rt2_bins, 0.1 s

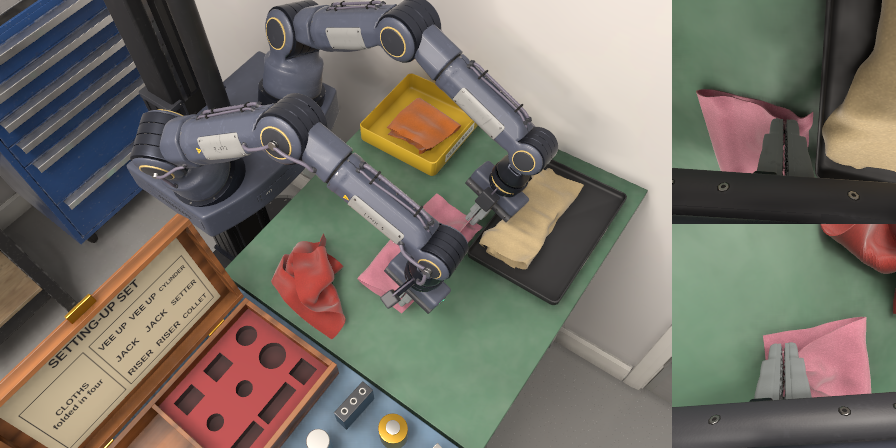R 575 -126 32, -30 -8 -95, -95 11 29, 2. L 588 112 31, -31 -22 -92, 95 -15 -28, 2. Camera 889 -548 1091, -41 38 -83, 78 62 -10

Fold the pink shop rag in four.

0 130 128 126 128 128 128 255 129 128 127 128 128 128 255
